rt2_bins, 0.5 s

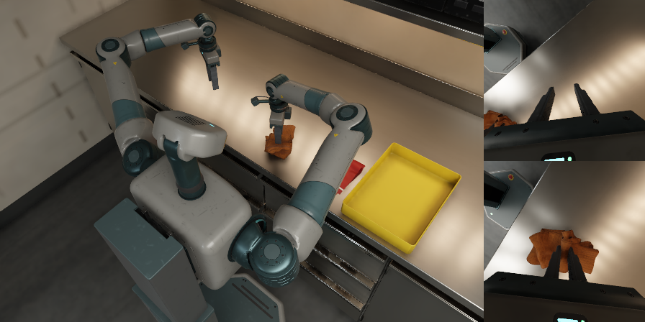R 574 151 940, 0 0 -100, 87 50 0, 16. L 581 499 1042, 0 0 -100, 48 88 0, 50. Base. Camera -229 -490 2060, 43 47 -77, 67 -74 -7

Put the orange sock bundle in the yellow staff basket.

0 128 128 129 129 128 128 241 128 128 128 128 128 128 155 128 128 128
